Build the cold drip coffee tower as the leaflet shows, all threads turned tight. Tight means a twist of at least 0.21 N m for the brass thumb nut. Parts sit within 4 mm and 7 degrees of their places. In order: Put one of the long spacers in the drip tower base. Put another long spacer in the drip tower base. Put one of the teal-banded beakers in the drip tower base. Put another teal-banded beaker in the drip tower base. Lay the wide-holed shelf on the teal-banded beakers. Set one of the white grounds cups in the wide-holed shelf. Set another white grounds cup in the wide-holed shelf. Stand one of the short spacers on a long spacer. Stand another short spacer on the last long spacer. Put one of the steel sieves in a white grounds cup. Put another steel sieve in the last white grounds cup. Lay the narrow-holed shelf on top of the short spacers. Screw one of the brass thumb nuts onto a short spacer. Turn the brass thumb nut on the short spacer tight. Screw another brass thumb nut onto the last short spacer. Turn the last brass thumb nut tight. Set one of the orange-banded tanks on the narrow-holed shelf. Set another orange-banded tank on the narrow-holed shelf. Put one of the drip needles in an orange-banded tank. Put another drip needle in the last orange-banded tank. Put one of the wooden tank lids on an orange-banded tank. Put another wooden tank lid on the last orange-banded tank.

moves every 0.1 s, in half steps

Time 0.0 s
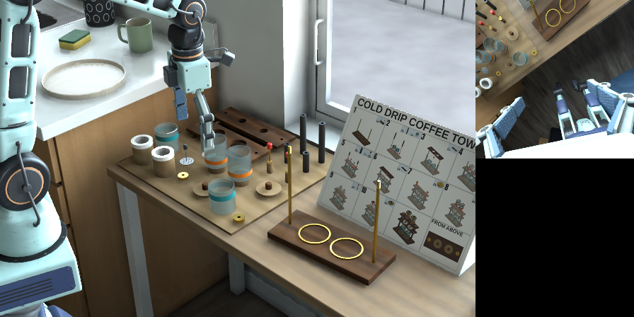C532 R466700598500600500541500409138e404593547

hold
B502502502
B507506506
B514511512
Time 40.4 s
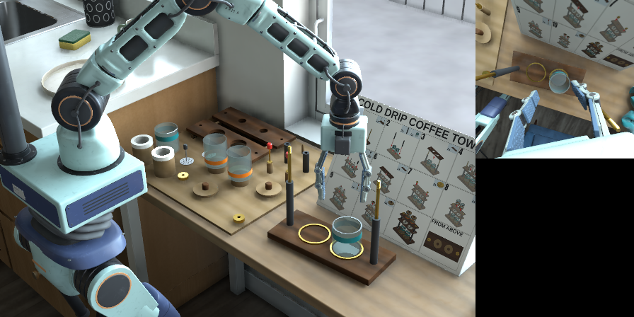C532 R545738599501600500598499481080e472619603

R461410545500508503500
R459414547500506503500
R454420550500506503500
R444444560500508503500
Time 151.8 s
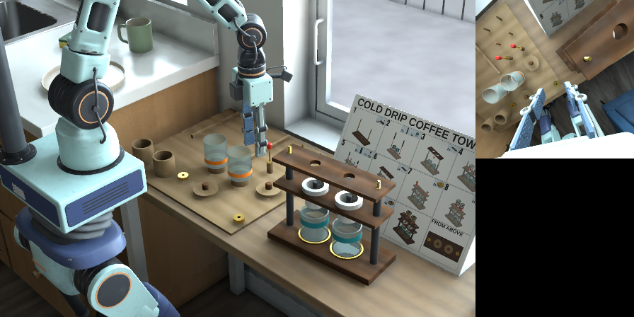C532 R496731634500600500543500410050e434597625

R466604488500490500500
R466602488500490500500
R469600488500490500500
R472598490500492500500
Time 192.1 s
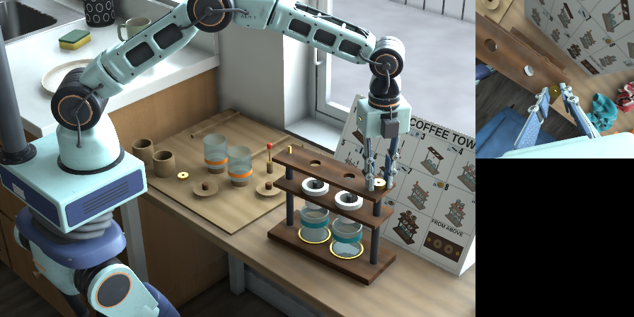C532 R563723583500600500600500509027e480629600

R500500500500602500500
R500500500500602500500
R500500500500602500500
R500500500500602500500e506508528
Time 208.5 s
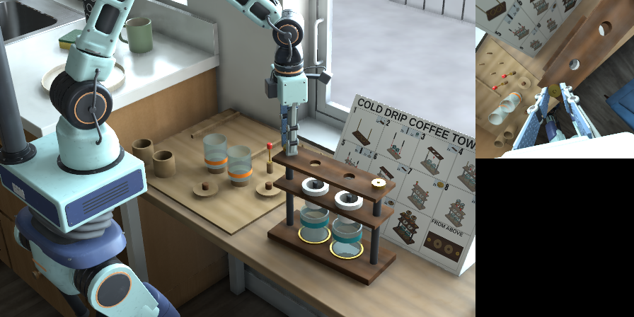C532 R517722622500600500513500401029e445602627

R501500498500600500500e498508532
R501500498498602499500
R501500498497602500500
R501500498500602500500
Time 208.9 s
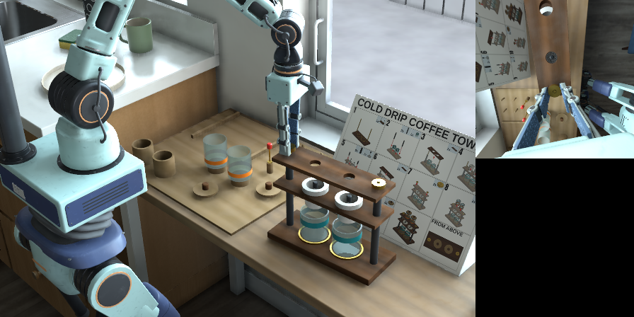C532 R517722622500600500440500420029e445604633

R501500498500602500500
R501500498497602500500
R501502498497602500500
R501502498499600502500
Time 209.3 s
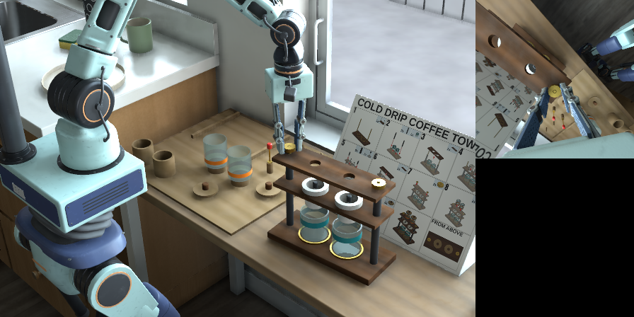C532 R517722622500600500401500484029e444606640

R500502497500602500500
R500502497500602500500e499524543
R500502497499602502500
R501502498497602500500
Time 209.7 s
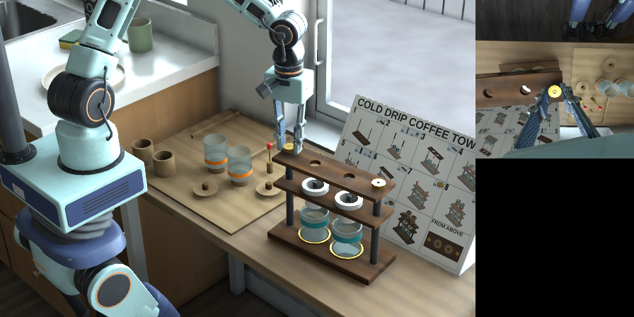C532 R517722622500600501419500558029e444611648

R500502497497594500500
R500502497499558502500
R500500497499520502500
hold
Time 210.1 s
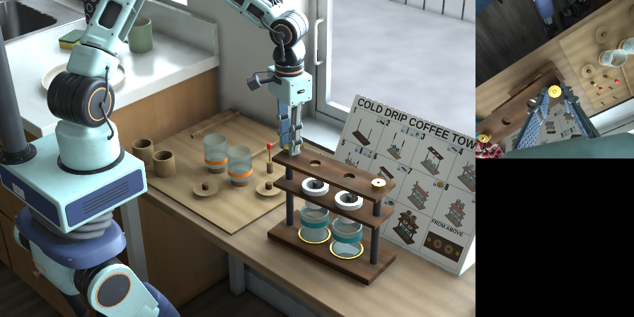C532 R517722622500600500452500588029e444614653

hold
R500502497500500500510
R500502497500500500509
hold
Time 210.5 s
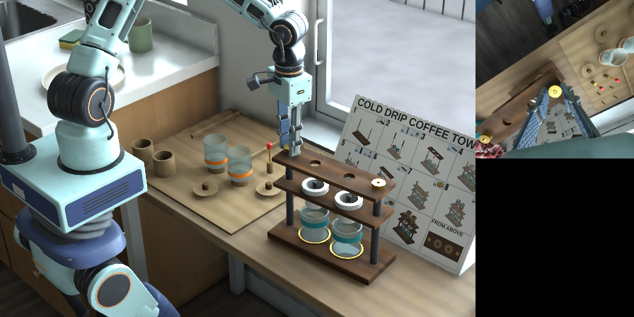C532 R518722622500600500453500588036e445614653

hold
R499500502500492500500
R499500502500456500500
R499500502500416500500
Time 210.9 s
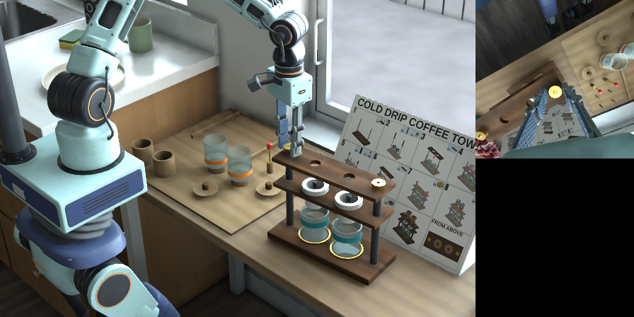C532 R517722622500600500441500581038e444613652

R500500500500398500500
R500498500500396500500
R500498500500396500500
R500500500501396498500
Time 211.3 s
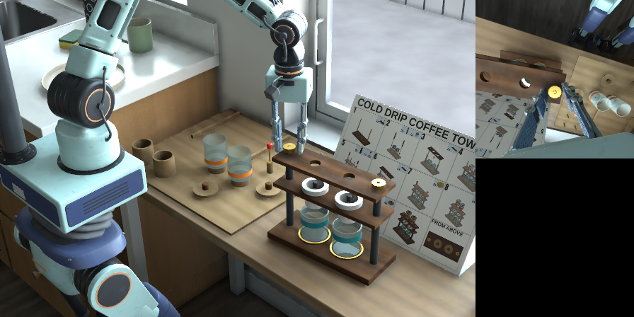C532 R517722622500600500401500515038e444608643

R500500500500396500500
R500500500500396500500
R502500501500394500500
R500500500500398500500e503490474
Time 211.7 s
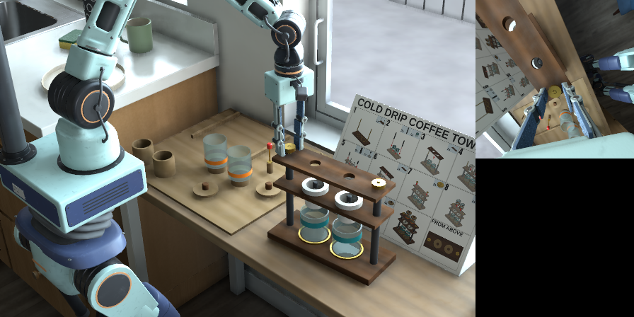C532 R517722622500600499420500440038e445604635

R500498500500396500500
R500500500502396501500
R500500500502396501500
R500500500500396500500
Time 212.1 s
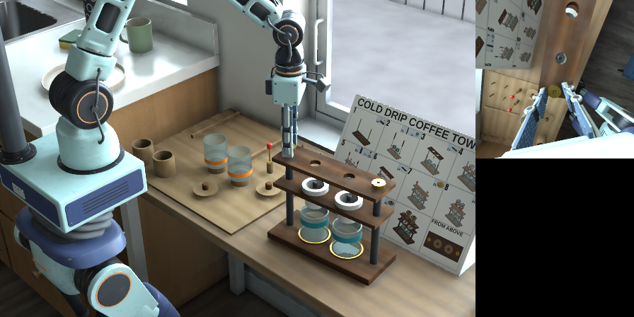C532 R518722622500600500486500401038e445603629

R500500500500396500500
R500500500500396500500
R500500500501396498500
R498500499500396500500
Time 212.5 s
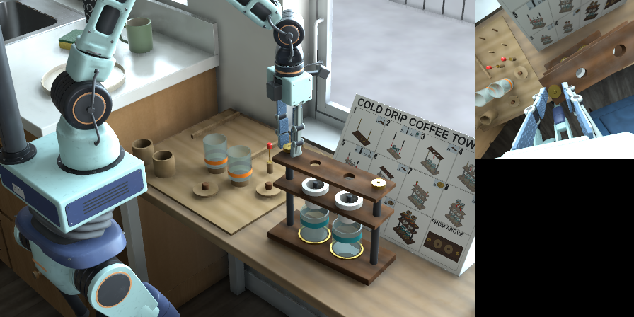C532 R518722622500600500562500421038e446601623

R498500499500396500500
R500500500502396501500
R500498500502396501500e503500487
R500500500500396500500
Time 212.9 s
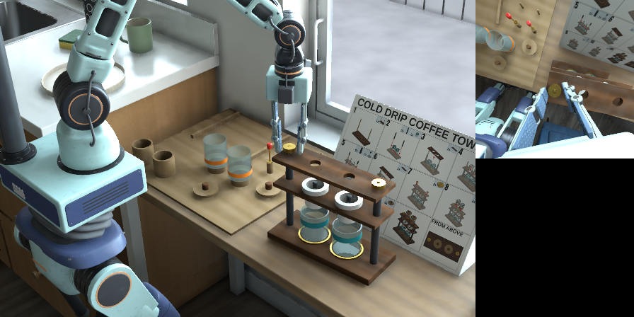C532 R517722622500600500599500488038e446601619

R500500500500396500500
R500500500500396500500
R500500500501396498500
R500500500501394498500
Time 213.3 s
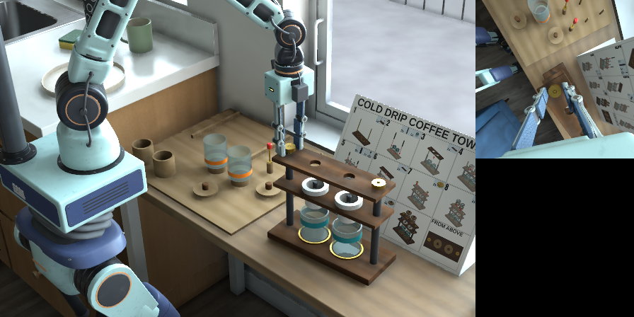C532 R517722622500600500578500563038e447600614

R500500500500396500500
R500500500500400500500
R500500500500412500500
R500500500500430500500
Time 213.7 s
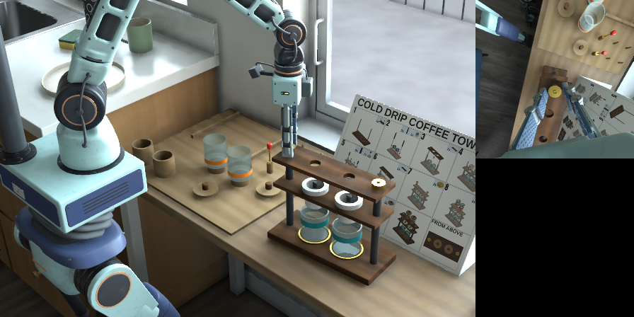C532 R517722622500600500515500599038e447600610

R500500500500452500500
R500500500500470500500e503500477
R498500499500486500500
hold
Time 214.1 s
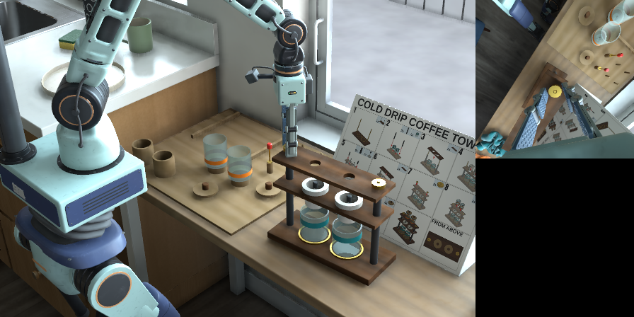C532 R517722622500600500489500599038e448600607

hold
R502500501500502500480
hold
R500500500
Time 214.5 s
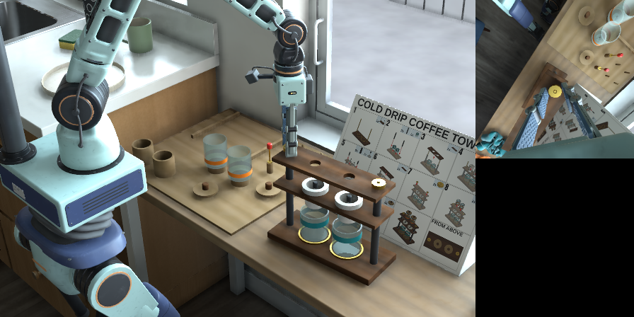C532 R518722622500600500490500599031e448600607

hold
hold
hold
R498500499500506500500
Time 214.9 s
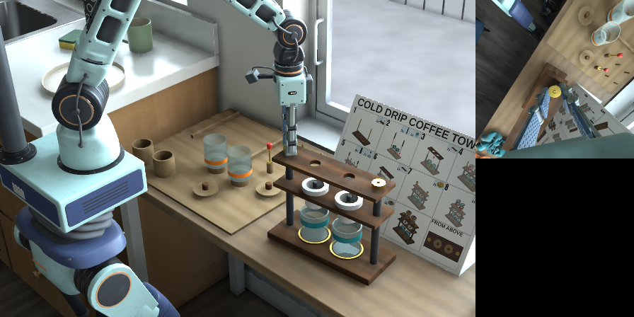C532 R517722622500600500490500599027e448600607

R498500499500542500500
R500500497500582500500
R498500499500602500500
R498500499500604500500
